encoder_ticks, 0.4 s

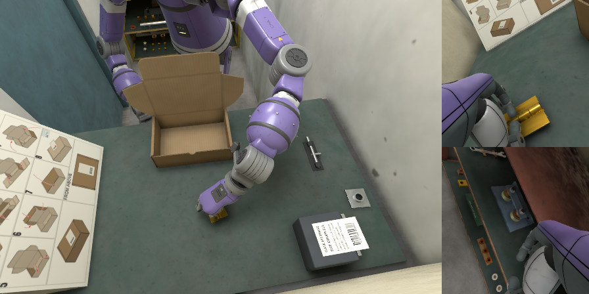R joints 31 30 -60 88 14 -45 -6, 310 -101 575, 0 -33 -94, 50 82 -28, 16, tips 17 25 106, 17 69 108, 6 44 74, -10 40 66. L joints 85 54 -67 65 101 -52 -45, 598 332 875, 1 0 -100, -73 68 -1, 0, tips 18 -37 106, 19 -59 107, 6 -44 64, -10 -42 57. Torso joints 446. Base. Camera 791 442 1557, -49 -20 -85, -34 94 -3
2401,2384,1370,3046,2209,1533,1980,16,17,25,106,17,69,108,6,44,74,-10,40,66,3016,2660,1282,2782,3200,1455,1533,0,18,-37,106,19,-59,107,6,-44,64,-10,-42,57,446,0,0,2048

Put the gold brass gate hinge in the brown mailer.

2400,2384,1370,3045,2207,1534,1981,16,17,26,106,16,69,108,6,44,74,-10,40,66,3077,2707,1305,2939,3198,1338,1566,0,19,-46,100,20,-50,102,6,-45,63,-10,-42,56,446,0,0,2048
